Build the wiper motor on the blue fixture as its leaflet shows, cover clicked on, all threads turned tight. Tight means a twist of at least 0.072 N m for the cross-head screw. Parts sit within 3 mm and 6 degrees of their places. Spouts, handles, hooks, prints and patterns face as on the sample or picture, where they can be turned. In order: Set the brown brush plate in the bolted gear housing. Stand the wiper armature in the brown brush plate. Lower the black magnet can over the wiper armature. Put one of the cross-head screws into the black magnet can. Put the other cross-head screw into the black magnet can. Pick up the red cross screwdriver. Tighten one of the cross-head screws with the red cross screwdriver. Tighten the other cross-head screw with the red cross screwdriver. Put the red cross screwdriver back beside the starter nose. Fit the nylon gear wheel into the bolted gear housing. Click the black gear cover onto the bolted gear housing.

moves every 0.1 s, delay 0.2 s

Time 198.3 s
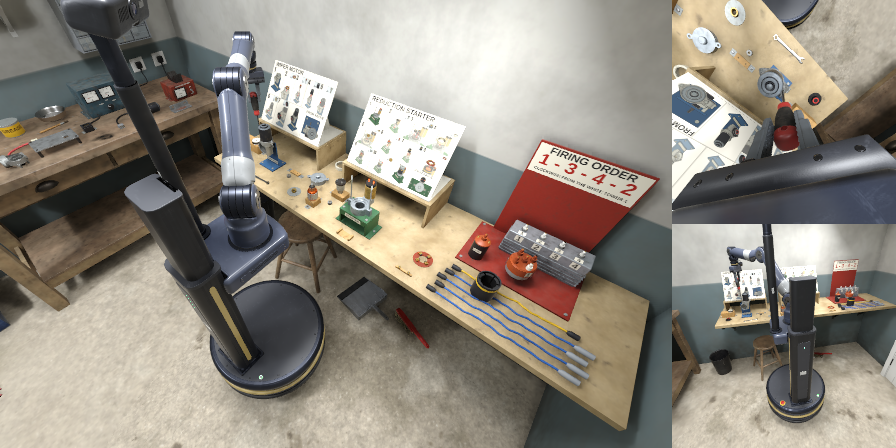C546 R410649580498600499406497466031e420597497

R500499499500456500500
R500499498500449501500
R501499498500447501500
R501499498500446500500
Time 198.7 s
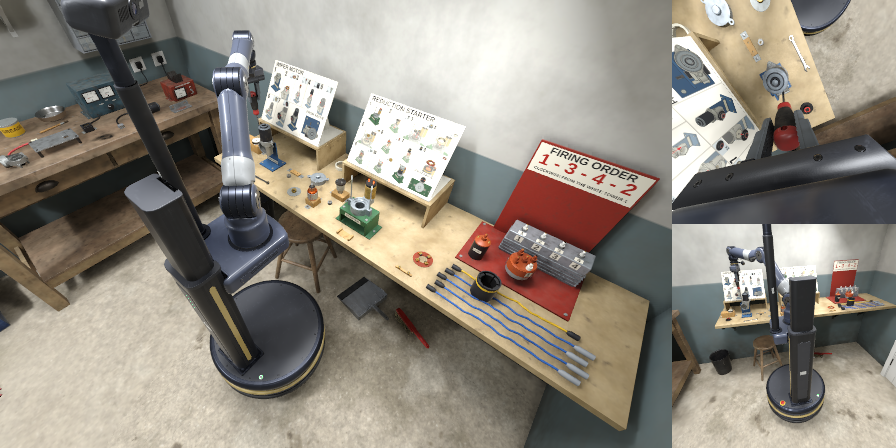C546 R410649580498600498436497423031e420597498

R500499498500445500500
R500499498500445500500
R501499499500445500500
R501499499500445500500
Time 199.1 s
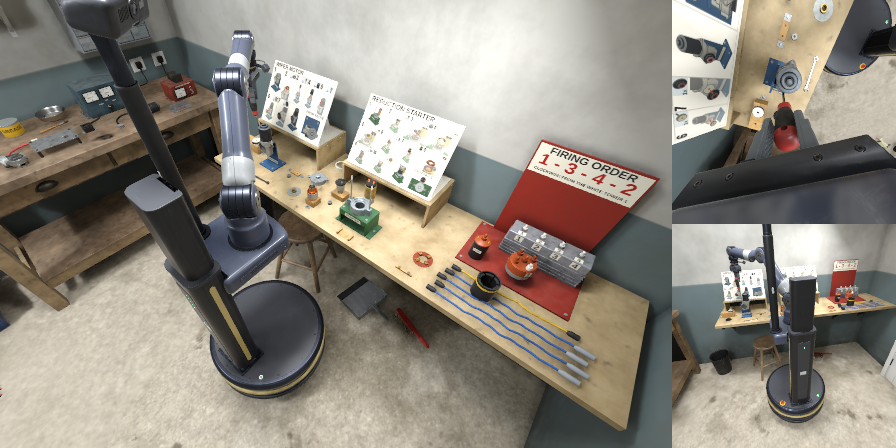C546 R410649580499600497513497401031e419597498

R500499499500445500500
R500499498500445500500
R500499498500446500500
R501498499500446501500
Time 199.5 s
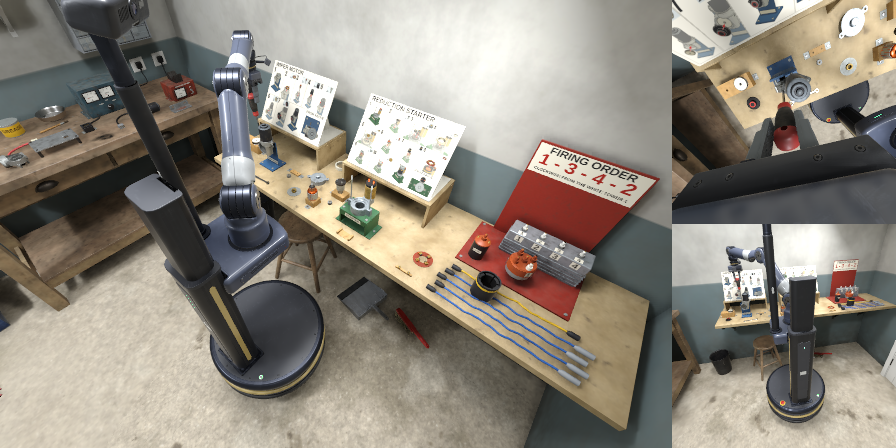C546 R410649580500600497582498443031e419598498

R501498499500445501500
R501499499500445500500
R500499499500446500500
R500499498500445500500
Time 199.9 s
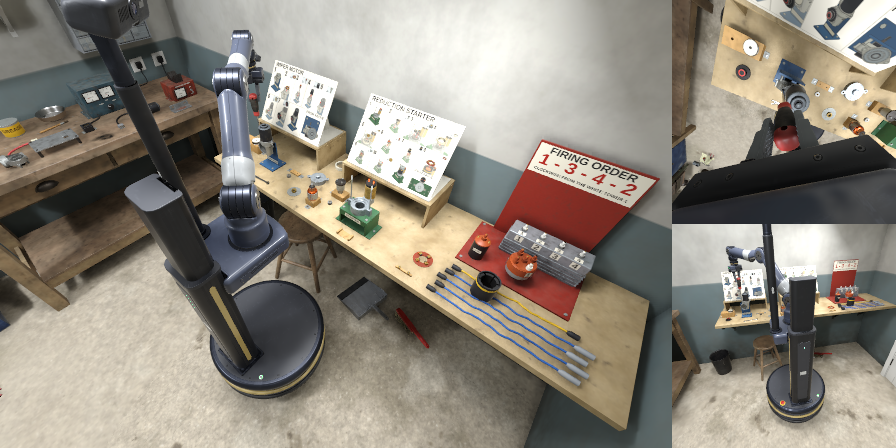C546 R410649580500600497597501522031e419597498

R500499498500445500500
R500499499501446500500
R501499499501445500500
R501498499500447500500
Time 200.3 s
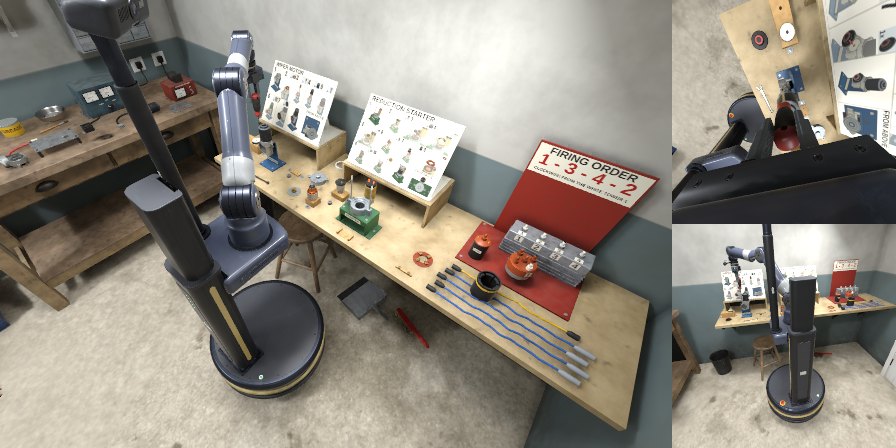C546 R410649580500600498549501587031e419597497

R500499499500453500500
R500500499500462500500
R500501498500477500500
R501504498500496500500
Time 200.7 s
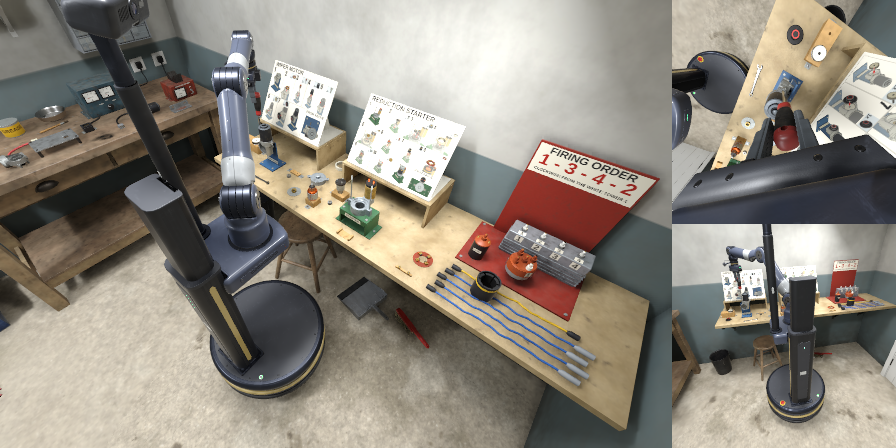C546 R410649580500600499476501597031e419597497

R501503498500517500500
R501502499500535500500
R500502499500546500500
R500501499500553500500
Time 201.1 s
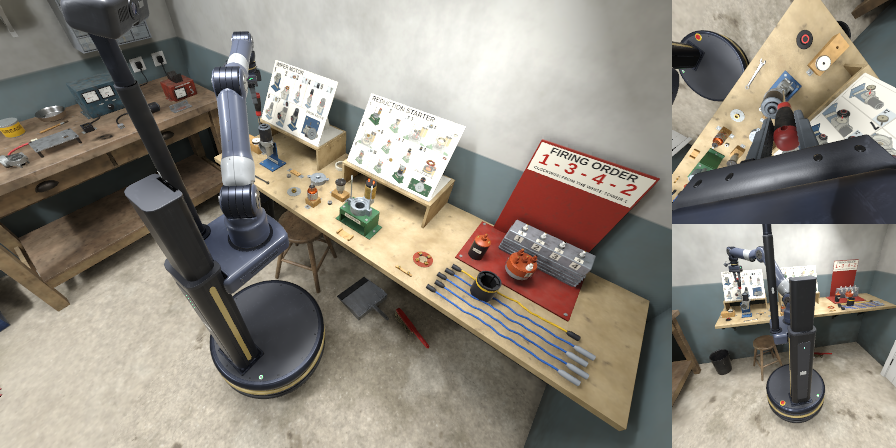C546 R410649580500600500481500598031e419596497

R500501499500556500500
R501501499500555500500
R501501499500555500500
R501501499500556500500
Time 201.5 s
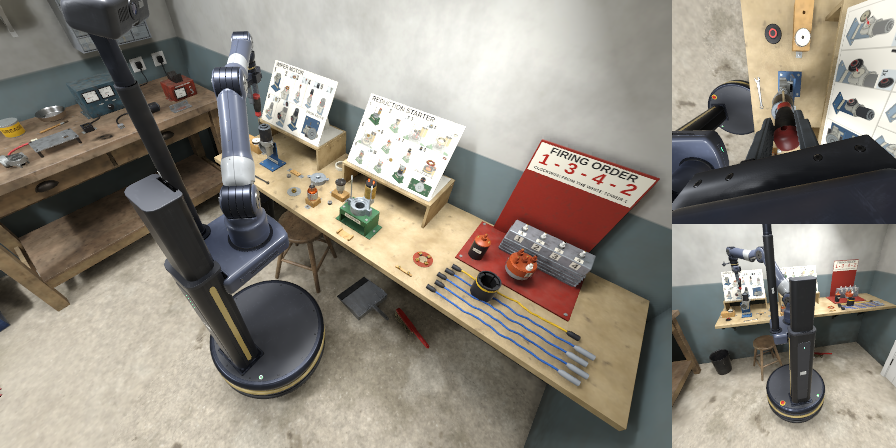C546 R410649580501600498556501583031e419597497

R500501499500556500500
R500501499500556500500
R500501499500554500500
R501501498501556500500
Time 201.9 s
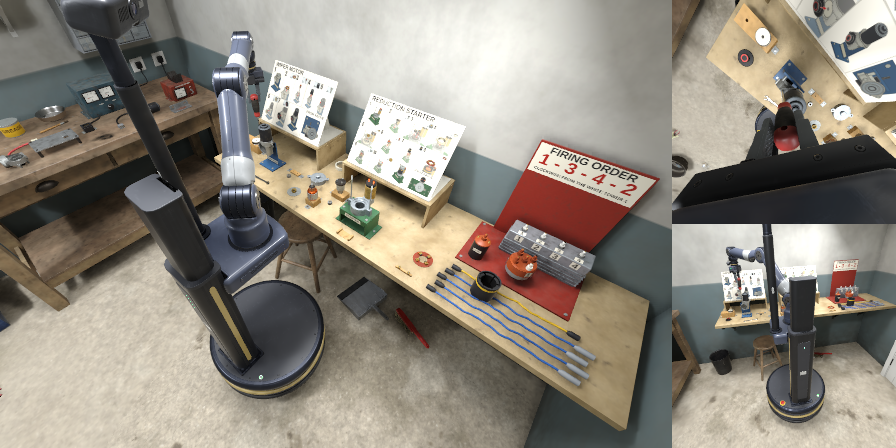C546 R410649580500600497599500515031e419598498

R501501498501555500500
R501501499500555500500
R500501500500556500500
R500501499500555500500
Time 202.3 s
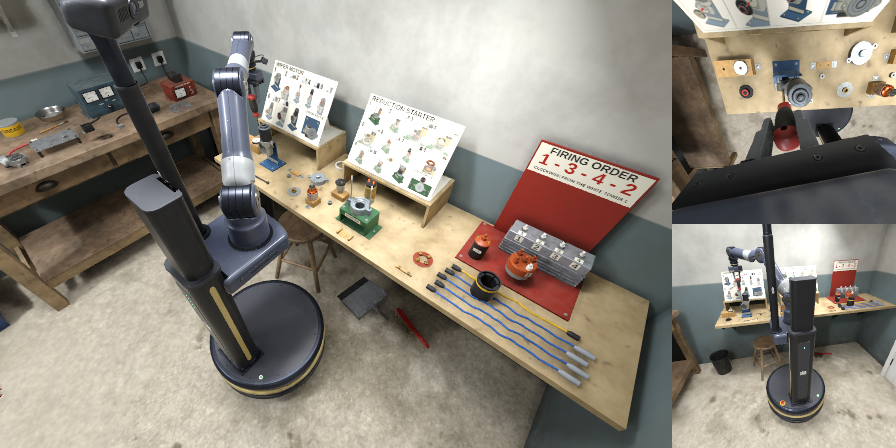C546 R410649580499600497578499438031e419597498

R501501499500555500500
R501501499500555500500
R500501499500556499500
R500501499500556499500
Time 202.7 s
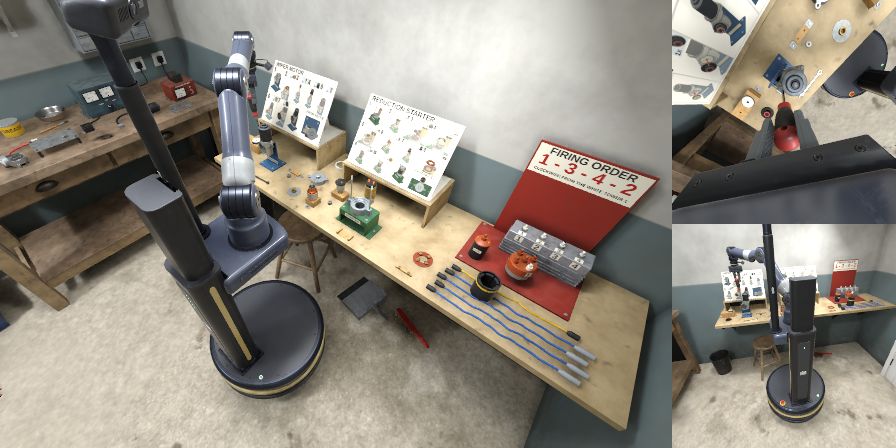C546 R410649580498600497508497400031e420597498

R501501499500556500500
R501501499500554500500
R501501499500548499500
R500501499500539499500
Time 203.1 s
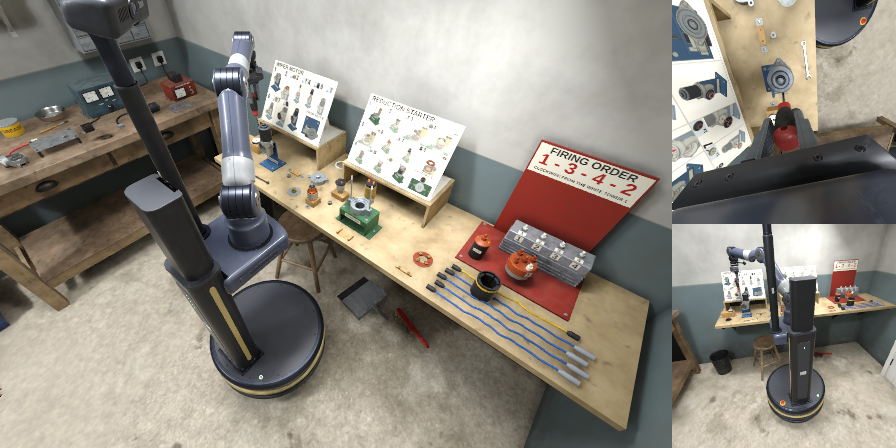C546 R410649580498600498431497427031e420597497

R501501499500523500500
hold
R501501499500502500500
hold
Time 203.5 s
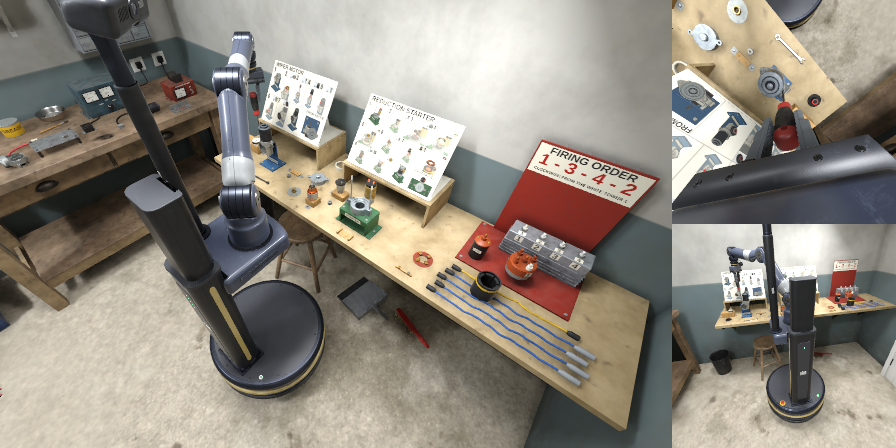C546 R410650580498600499406497466031e420597497

hold
R500498498
R500496498500498499500
R501496498500486500500
R501498499500472500500
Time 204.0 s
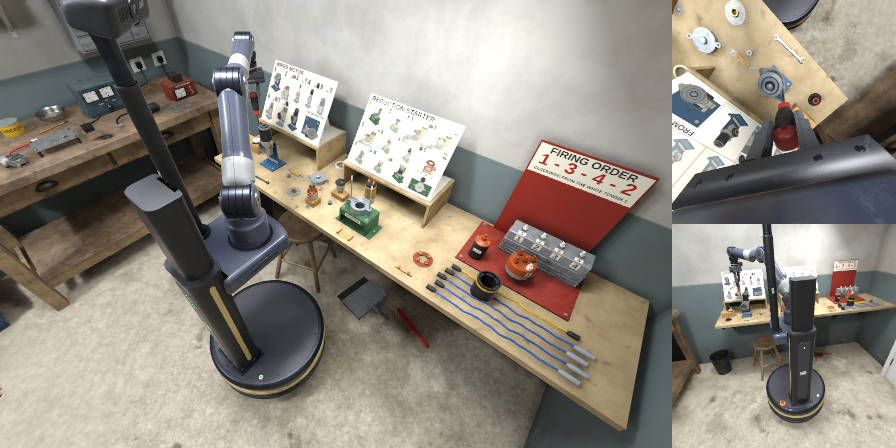C546 R410649580498600499406498465031e419597497

R501499499500461500500
R500499499500453500500
R500499498500450500500
R500499498500450500500
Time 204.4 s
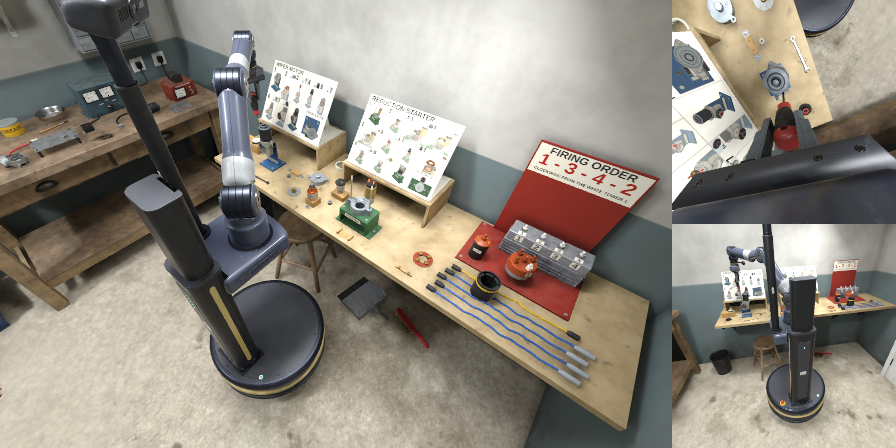C546 R410649580498600498439497421031e420597498

R500499498500451501500
R501499499500451501500
R501499499500451500500
R500499498500451500500
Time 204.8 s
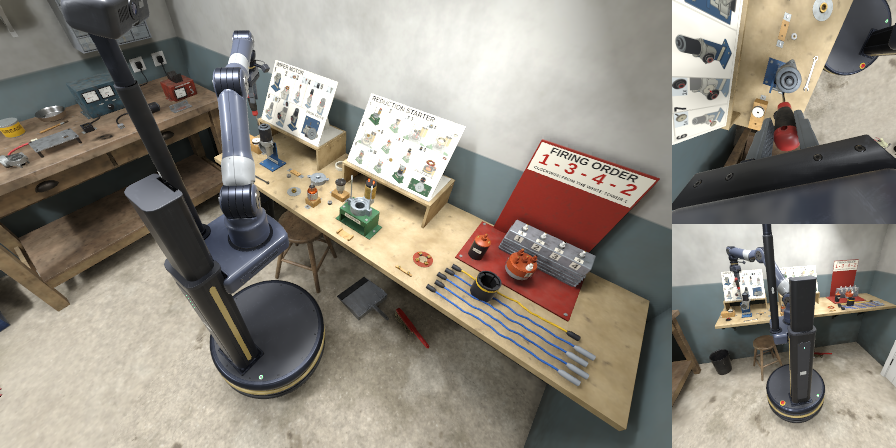C546 R410649580498600497511497401031e419598498

R500499498500451500500
R501499499500450500500
R501499499500450500500
R500499499500450500500
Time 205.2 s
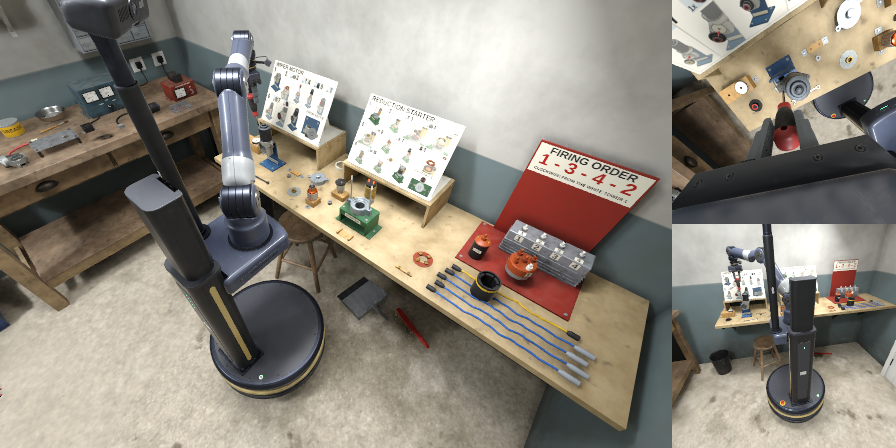C546 R410649580500600497576498435031e419598498

R500498498500451500500
R501499498500452501500
R501499499500457501500
R501499499500464500500
